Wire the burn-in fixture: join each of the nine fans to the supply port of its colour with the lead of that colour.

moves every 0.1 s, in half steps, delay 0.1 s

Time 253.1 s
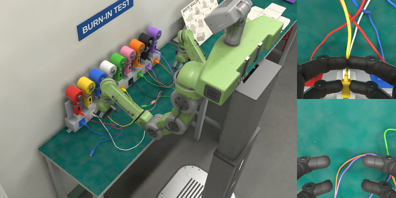C547 R564860646500600500439500421038t519473631i518527630m482527630r482473631e602819582 L450864558482597515438500421000t519507631i518494630m482488632r482512632e522825507

hold
Lr500463467
hold
Lm500537467
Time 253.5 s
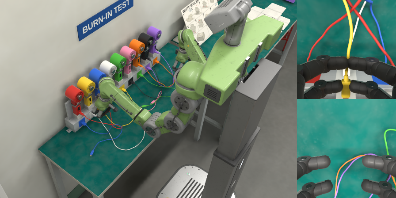C547 R565860646500600500439500421038t519473631i518527630m482527630r482473631e602819582 L449864558481597515439500421000t518507630i518494630m482488632r482512632e522825507

L491498506
L478496514498498500500
L471496520
L470496522
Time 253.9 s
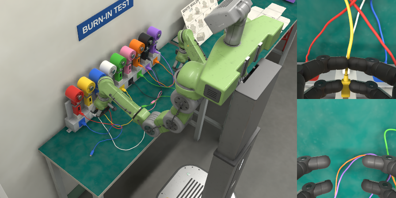C547 R565860646500600500439500421038t519473631i518527630m482527630r482473631e602819582 L446864561481597514439499420000t518507630i518494629m482488632r482511632e519823510

L475496519
L484496513
L491498506
L494500503
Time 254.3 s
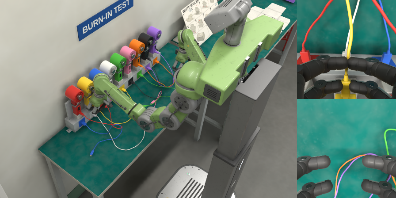C547 R565860646500600500439500421038t519473631i518527630m482527630r482473631e602819582 L442863564481597514439499420000t518507630i518495629m482488632r482511632e515821512

L494496503
L496492503
L494490503
L494486503
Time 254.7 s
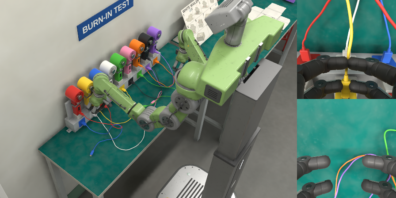C547 R565860646500600500439500421038t519473631i518527630m482527630r482473631e602819582 L441863565481597514440499420000t518507630i518495629m482488632r482511632e514820513

L493484503
L491484506
L489490506
L487492509
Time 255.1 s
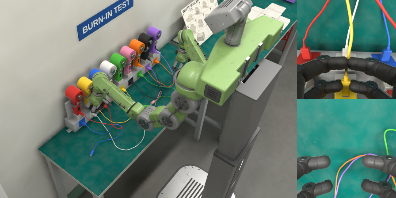C547 R565860646500600500439500421038t519473631i518527630m482527630r482473631e602819582 L441862565481597514440499420000t518507630i518495629m482488632r482511632e514819513

L486494511
L485494509
L484496511
L480496514
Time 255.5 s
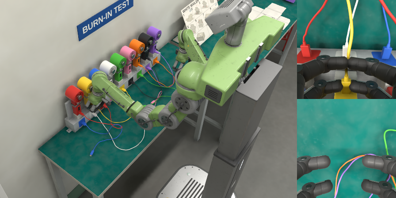C547 R565860646500600500439500421038t519473631i518527630m482527630r482473631e602819582 L440862566481597514440500420000t518507630i518495629m482488632r482511632e512818514

L478496514
L475496517
L477494517i500529473
hold
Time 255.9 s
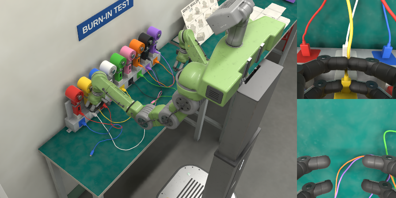C547 R565859646500600500439500421038t519473631i518527630m482527630r482473631e602819582 L439862566481597514440500420000t517507631i518495629m482488632r482512632e512818515

L480494514
hold
Lm500536467r500464467
R484506491 L484494511t501483484i500525478m500532472r500468472
R466510472 L489494508t501497494i500507492m500515488r500485488
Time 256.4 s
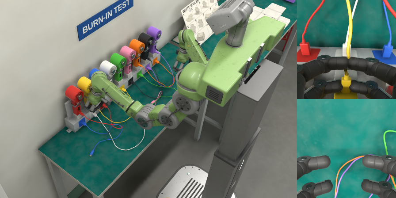C547 R565859646500600500439500421038t519473631i518527630m482527630r482473631e602819582 L439862566481597514440500420000t517507631i518495629m482488632r482512632e512818515

R445516450500488498500 L493494503t501513499i500485500m500492497r500508497
R430520432498474498500 L498492500t501519502i500477502m500485499r500515499
R423520419498462500500 L500490500t500521504i500474503m500482500r500518500
R424518415498456500500 L504488499t500511502i500483502m500487501r500512501
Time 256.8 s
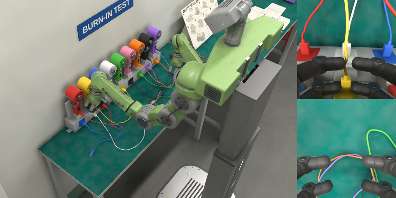C547 R555862636501600500447501415038t519473631i518527630m482527630r482473631e601821579 L439862567480597514439499420016t519518630i518486629m482483629r482517630e513819514

R429516416498450500500 Lt500503500i500495500m500495500r500504500
R427516419498448500500 L502486498t500499499i500501500m500500501
R425518421498448500500 L502484498t500498499m500501500
R425520419498448500500 L504478497m500501500
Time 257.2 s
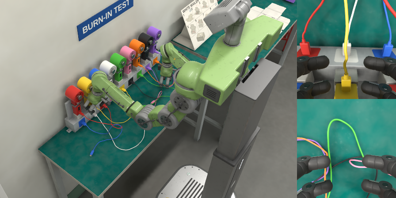C547 R538866619502600500479501402038t519473631i518527630m482527630r482473631e598822575 L439861566480597514439499420041t519528632i518471631m482472631r482528630e513819514

R425518419500450500500 L514470489
R423520417500454500500 L530462478
R430516426498464500500 L553462459
R445512439498476500500 L576468440497500496500
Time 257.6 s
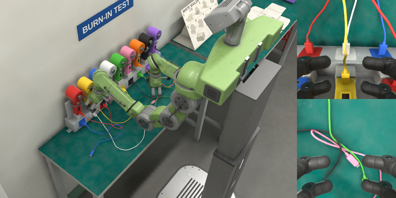C547 R522871602504600501515501401038t519473631i518527630m482527630r482473631e590822573 L442856564480597514439499420039t518527631i518473631m482472631r482527630e515819513

R468506461498486502500 L582480421495500493500
R489502484 L575494406491500487500
L555510394489500484500
L531522388486500482500
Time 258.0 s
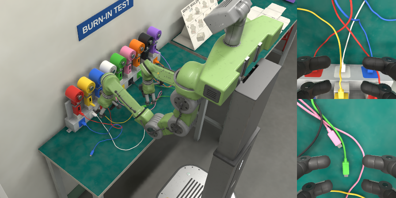C547 R514873593504600501527500404038t519473631i518527630m482527630r482473631e585822572 L459851545485598511439499421039t518527631i518473631m482472631r482527630e528824501

L513528381486500480500
L505532379488500482500
L503530391491500485500
L503522414492500491500
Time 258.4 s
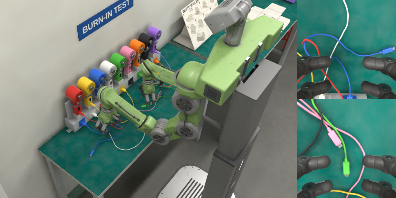C547 R514873594503600501527500404038t519473631i518527630m482527630r482473631e585822573 L461857524496600504439500421039t518527631i518473631m482472631r482527630e530823495

L503514444495500495500
R502498500 L504506477
hold
L502498500498500500500
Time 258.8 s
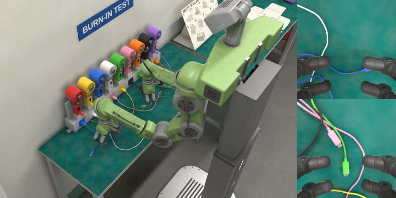C547 R514873593503600501527500404038t519473631i518527630m482527630r482473631e585822573 L461860511500600501439501421039t518527631i518473631m482472631r482527630e531823492

L502498500
hold
hold
hold
R504498499
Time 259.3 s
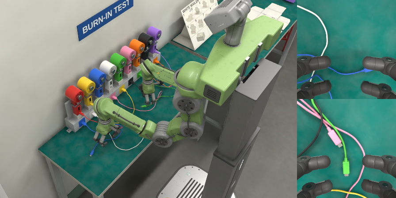C547 R514873593503600501527500404038t519473631i518527630m482527630r482473631e585822573 L461860511500600500439500421039t518527631i518473631m482472631r482527630e532823492

L502498502
hold
hold
R502500502
R502510502502500498500t500504500i500495500m500495500r500505500
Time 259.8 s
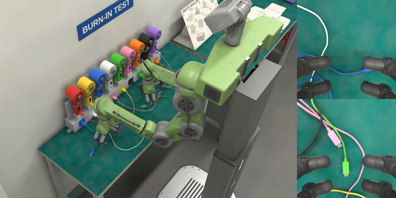C547 R514873594503600501527500404038t519473631i518527630m482527630r482473631e585822572 L461860511500600500439500421039t518527631i518473631m482472631r482527630e531823492

R500522500503500493500
R498536498504498487500t500504500i500495500m500495500r500505500
R496542501505498485500t500503500i500495500m500495500r500504500
R498540500r500503500
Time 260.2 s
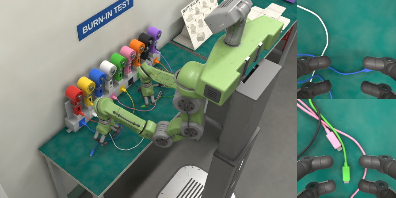C547 R513880594512599503527500404028t519477631i518522630m482522630r482478631e581822573 L461860511500600500439500421039t518527631i518473631m482472631r482527630e531823492

R500532500502500498500t500502500i500496500m500496500r500504500
R502526500t500503500
R504524499500500500500t500500499r500502499
R502518502t500503498i500495498m500495498r500505498
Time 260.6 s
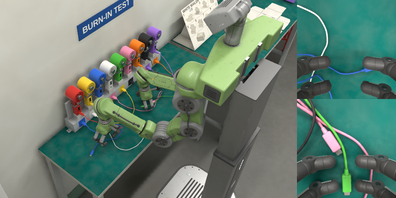C547 R513887594514599504527500404022t519480631i518518630m482518630r482482630e580823573 L461860511500600500439500421039t518527631i518473631m482472631r482527630e532823492

R502510500t500504500i500497500m500498500r500502500
Rt500501500i500498500m500498500r500502500
Rt500503499i500495499m500495499r500505499
Rt500505497i500492496m500491497r500509497
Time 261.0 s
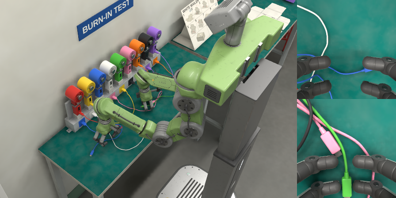C547 R513888594513599504527500404016t519483630i518515630m482515629r482485629e580823573 L461860511500600500439500421039t518527631i518473631m482472631r482527630e531823492

Rt500504498i500494497m500494498r500506498
Rt500504499i500494498m500493498r500507498
R502500502t500503500i500496499m500492497r500508497
Rt500503499
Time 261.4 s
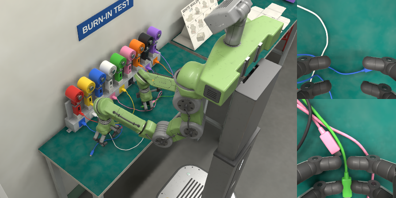C547 R513888594513599504527500404004t519487628i518508627m482513629r482488629e580823573 L461860511500600500439500421039t518527631i518473631m482472631r482527630e531823492

Rt500503500i500497500m500491497r500509497
Rt500503500i500497500m500490497r500509497
Rr500510497
Rt500503499i500497499m500489496r500510496
Rm500488495r500511495
Rt500502499m500488495r500511495
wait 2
Rt500498502i500503502m500494499r500505499
Rm500495499
Rt500498501
Rt500501499i500498499m500491497r500508497
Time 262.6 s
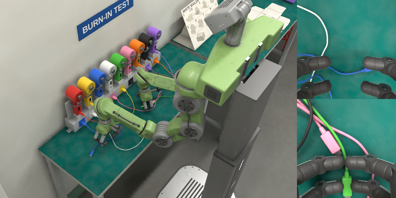C547 R513887594513599504527500404001t519490630i518507628m482513630r482488630e580823573 L461860511500600500439500421039t518527631i518473631m482472631r482527630e531823492

Rt500504497i500494497m500488495r500511495
Rt500504498
Ri500496498
Rt500498501i500503501m500494498r500505498
Ri500503502m500495499r500505499
Rt500498501
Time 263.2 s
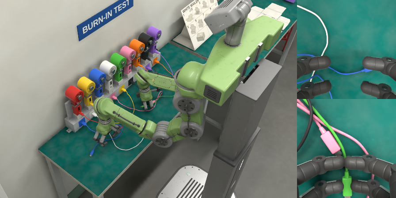C547 R513887594513599504527500404000t519490629i518506629m482513630r482488630e580823573 L461860511500600500439500421039t518527631i518473631m482472631r482527630e531823492

Rt500501500i500499500m500491497r500508497
Rt500504498i500495497m500488495r500511495
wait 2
Rt500498501i500502501m500494498r500505498
Ri500503501
Rt500498501
Rt500501499i500498499m500491497r500508497
Rt500504498i500494497m500488495r500511495
hold
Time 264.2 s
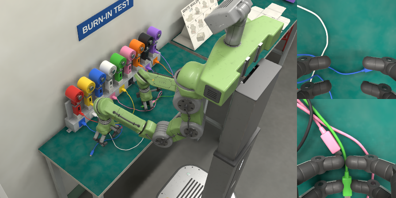C547 R513887594513599504527500404000t519491628i518505628m482512630r482488630e580823573 L461860511500600500439500421039t518527631i518473631m482472631r482527630e531823492

Rt500502499i500496498
Rt500498501i500502501m500494498r500505498
Ri500503502m500495499r500505499
Rt500498501
Rt500501499i500499499m500492497r500508497
Rt500504498i500495497m500488495r500511495
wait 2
Rt500498501i500502501m500494498r500505498
Ri500503502m500495499
Rt500498501
Ri500500499m500493498r500506498
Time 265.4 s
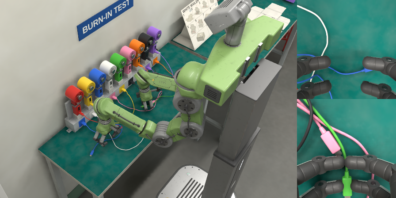C547 R513887594513599504527500404000t519490629i518507629m482512630r482488630e580823573 L461860511500600500439500421039t518527631i518473631m482472631r482527630e531823492

Rt500502499i500496498m500490496r500509496
Rt500504498i500494497m500488495r500511495
hold
Rt500502499i500497498
Rt500498501i500503501m500494498r500505498
Rm500495498
hold
R504506501t500501500i500498500m500492497r500508497
Rt500504498i500495497m500488495r500511495
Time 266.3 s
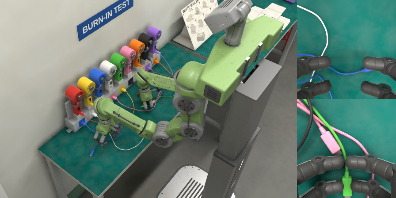C547 R513887594513599504527500404000t519491629i518506628m482513630r482488630e580823573 L461860511500600500439500421039t518527631i518473631m482472631r482527630e531823492

R504506499
hold
Rt500498501i500502502m500494499r500505499
Ri500503502m500495499
Rt500498501
R504500501t500506496i500491494m500484492r500515492
R504490501t500514490i500480484m500473482r500526482
R502468500t500519485i500474476m500466471r500533471
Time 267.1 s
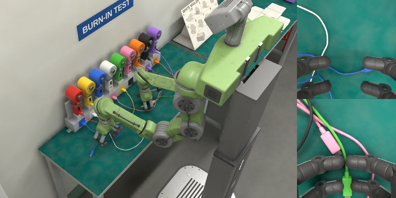C547 R513887594513599504527500404000t519492628i518504627m482512630r482488630e580823573 L461860511500600500439500421039t518527631i518473631m482472631r482527630e531823492

R500446500500504502500t500514490i500479483m500470476r500530476
R500432502500526508500t499509494i500484488m500474482r500526482
R496424503497550517500t499505496i500489492m500479487r500521487
R489428504498562521500t500501498i500495496m500485491r500516491
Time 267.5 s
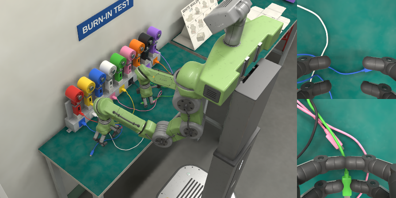C547 R512876594509600502515501401000t518494627i518504627m482512631r482488631e582821573 L461860511500600500439500421039t518527631i518473631m482472631r482527630e532823492

R481440508500566522500t500497501i500501500m500491495r500510495
R468454514503566524500t500494502i500506502m500495498r500505498
R458466523507566523500t500495502
R445480531508562521500t500501499i500499499m500489494r500511494
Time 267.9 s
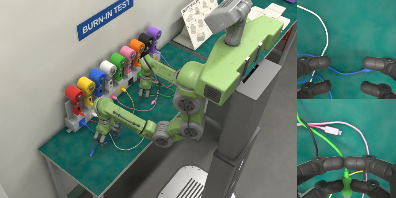C547 R508865596495600502473500404000t518490628i518505627m482512631r482488631e583822574 L461860511500600500439500421039t518527631i518473631m482472631r482527630e531823492

R439492541509556517500t500512493i500484489m500477484r500523484
R435500545506534511500t500520486i500474478m500467472r500532472
R439504544i500477480m500467470r500533470
R456504535t500512492i500481485m500470476r500530476
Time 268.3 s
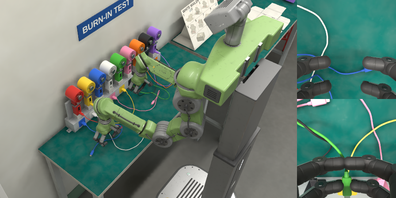C547 R493863605485598511439500421000t518493626i518504626m482512631r482488631e572820577 L461860511500600500439500421039t518527631i518473631m482472631r482527630e531823492

R474504523t500508495i500486489m500474481r500526481
R490502510t500504497i500491493m500479486r500521486
Rt500500499i500496497m500484491r500516491
Rt500496502i500502501m500490495r500510495
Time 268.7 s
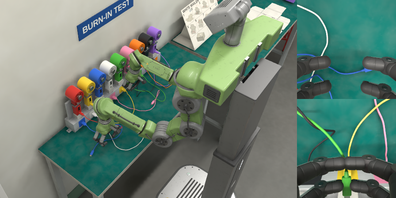C547 R487864610485598511439500421000t518493626i518504626m482512631r482488631e569818579 L461860511500600500439500421039t518527631i518473631m482472631r482527630e532823492

Rt500493503i500508503m500495498r500505498
hold
Rt500502499i500498498m500488493r500512493
Rt500513492i500482488m500476483r500525483
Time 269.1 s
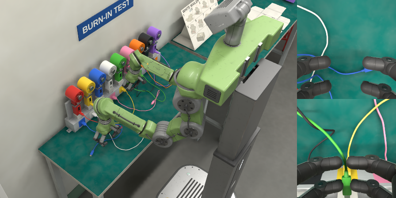C547 R488864609485598512439500421006t518487629i518509628m482512631r482488632e569818579 L461860511500600500439500421039t518527631i518473631m482472631r482527630e532823492

Rt500521485i500472476m500467470r500533470
Rt500516488i500478481m500467470r500534470
Rt501511493i500482486m500470476r500530476
Rt501508496i500486491m500475482r500526482
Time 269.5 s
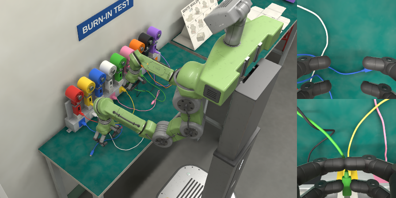C547 R488864609485598512439500421000t518493626i518504625m482512631r482488631e569818579 L461860511500600500439500421039t518527631i518473631m482472631r482527630e532823492

Rt501504498i500492495m500479487r500521487
Rt500499500i500497498m500485491r500515491
Rt500495502i500503501m500491495r500509495
R493498507t500493503i500507503m500495498r500505498
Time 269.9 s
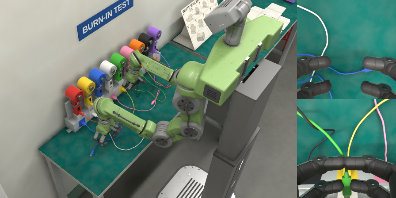C547 R488864610485598512439500421000t519491627i518504626m482512631r482488631e569818579 L461860511500600500439500421039t518527631i518473631m482472631r482527630e532823492

R481498516
R472498522t500507496i500492494m500482488r500519488
R472500524t500517488i500477482m500471476r500529476
R477498519t500520485i500473477m500467470r500534470
